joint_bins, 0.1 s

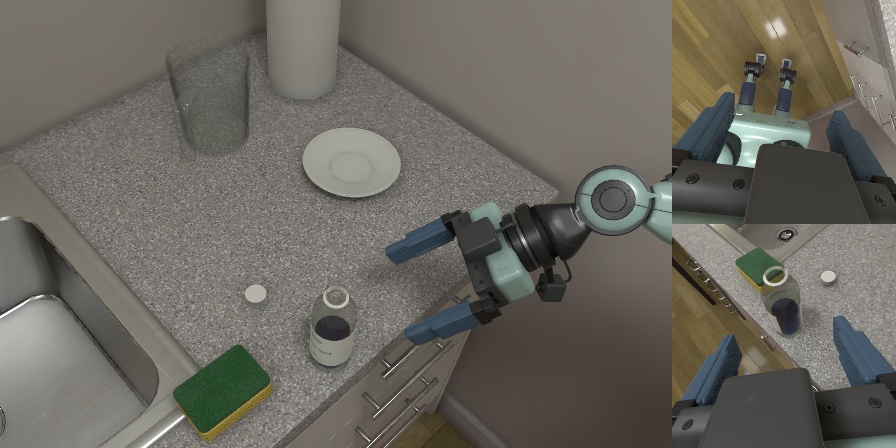R joints -6 -58 -46 131 -6 39 -60, 144 -432 129, 81 8 -57, 10 -99 0, 94. L joints -59 22 -15 71 -14 96 43, 295 -41 236, 0 0 -100, 0 -100 0, 94. Torso joints 288. Camera 271 -59 701, -7 -63 -77, -100 4 6

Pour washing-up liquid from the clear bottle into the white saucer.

128 128 128 129 128 127 128 247 128 128 128 128 128 128 128 255 128
